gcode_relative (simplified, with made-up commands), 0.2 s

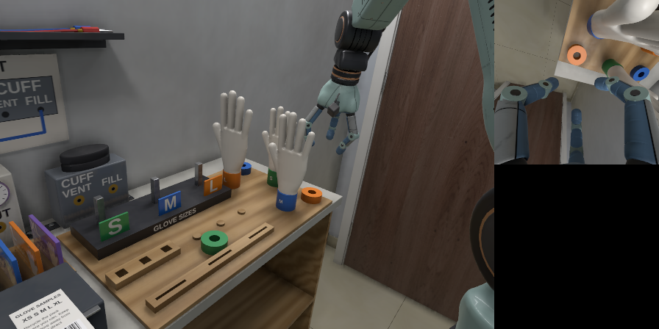R 344 -377 162, 13 -11 -99, 95 -27 15, 62, tips 0 -39 147, 33 19 146, -34 19 146. Camera 83 372 424, 50 -77 -40, -82 -57 7

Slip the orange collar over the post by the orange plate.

G91 G1 X-1.8 Y0.1 Z-45.0 A-0.2 B-0.1 C0.1 S61.6
